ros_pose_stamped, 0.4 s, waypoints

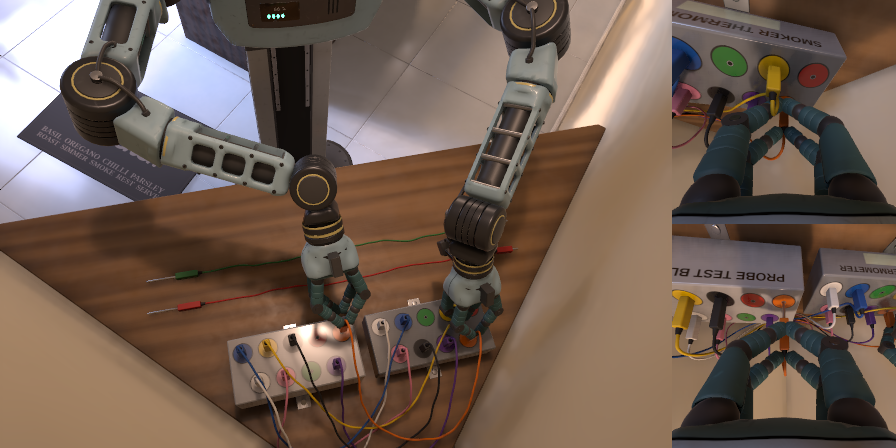R 636 -39 142, 69 7 -72, -9 100 0, 0, tips 19 -3 131, 19 7 132, -19 9 130, -19 -8 130. L 686 178 92, 47 8 -88, -18 98 -1, 0, tips 19 4 131, 19 -6 132, -19 -8 131, -19 8 131. Base. Camera 819 -126 906, -40 13 -91, 22 98 5
right_pose: {position: {x: 0.6363, y: -0.0386, z: 0.1424}, orientation: {x: -0.042, y: 0.926, z: 0.018, w: 0.375}}
right_gripper: {position: 0.0000}
right_thumb: {thumb_x: 0.0186, thumb_y: -0.0031, thumb_z: 0.1314}
right_index: {index_x: 0.0186, index_y: 0.0073, index_z: 0.1322}
right_middle: {middle_x: -0.0186, middle_y: 0.0089, middle_z: 0.1301}
right_ring: {ring_x: -0.0186, ring_y: -0.0077, ring_z: 0.1303}
left_pose: {position: {x: 0.6859, y: 0.1782, z: 0.0917}, orientation: {x: -0.087, y: 0.966, z: 0.019, w: 0.243}}
left_gripper: {position: 0.0000}
left_thumb: {thumb_x: 0.0186, thumb_y: 0.0036, thumb_z: 0.1309}
left_index: {index_x: 0.0186, index_y: -0.0062, index_z: 0.1323}
left_middle: {middle_x: -0.0186, middle_y: -0.0084, middle_z: 0.1309}
left_ring: {ring_x: -0.0186, ring_y: 0.0078, ring_z: 0.1310}
base: {forward: 0.0000, left: 0.0000, turn_left: 0.000}

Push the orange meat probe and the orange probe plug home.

right_pose: {position: {x: 0.6362, y: -0.0385, z: 0.1288}, orientation: {x: -0.042, y: 0.926, z: 0.018, w: 0.375}}
right_thumb: {thumb_x: 0.0186, thumb_y: 0.0227, thumb_z: 0.1140}
right_index: {index_x: 0.0186, index_y: -0.0300, index_z: 0.1041}
right_middle: {middle_x: -0.0186, middle_y: -0.0245, middle_z: 0.1070}
right_ring: {ring_x: -0.0186, ring_y: 0.0256, ring_z: 0.1062}
left_pose: {position: {x: 0.6861, y: 0.1780, z: 0.0871}, orientation: {x: -0.087, y: 0.966, z: 0.019, w: 0.243}}
left_gripper: {position: 0.0004}
left_thumb: {thumb_x: 0.0186, thumb_y: -0.0207, thumb_z: 0.1148}
left_index: {index_x: 0.0186, index_y: 0.0318, index_z: 0.1033}
left_middle: {middle_x: -0.0186, middle_y: 0.0268, middle_z: 0.1059}
left_ring: {ring_x: -0.0186, ring_y: -0.0273, ring_z: 0.1059}
base: {forward: 0.0002, left: 0.0000, turn_left: 0.000}
